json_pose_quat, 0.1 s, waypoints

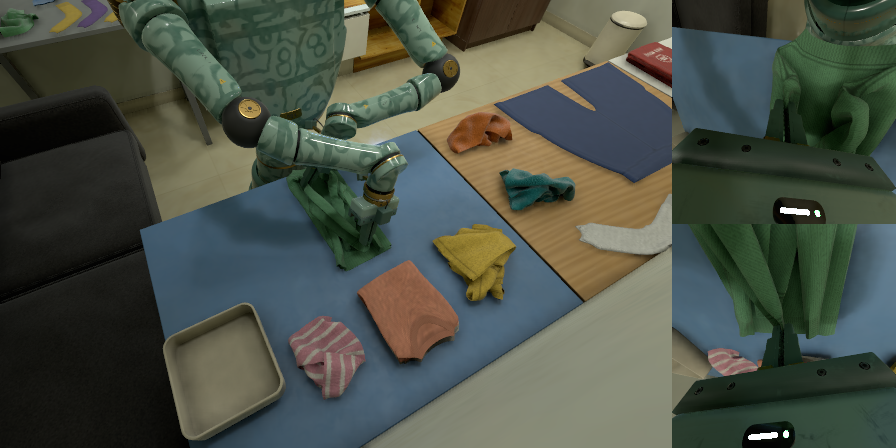R 498 44 46, 23 -26 -94, -7 96 -29, 4. L 258 -13 39, -5 -48 -88, 8 87 -48, 4. Base. Camera 843 -227 746, -49 26 -83, 45 89 2
{"right": {"position": [0.498, 0.044, 0.046], "rotation": [0.111, -0.052, 0.983, -0.139], "gripper": 0.004}, "left": {"position": [0.258, -0.013, 0.039], "rotation": [0.013, -0.043, -0.968, 0.248], "gripper": 0.004}, "base": [0.000, 0.000, 0.000]}

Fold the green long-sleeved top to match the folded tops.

{"right": {"position": [0.499, 0.046, 0.038], "rotation": [0.116, -0.055, 0.981, -0.147], "gripper": 0.003}, "left": {"position": [0.258, -0.014, 0.037], "rotation": [0.012, -0.044, -0.969, 0.245], "gripper": 0.006}, "base": [0.000, -0.001, -0.001]}
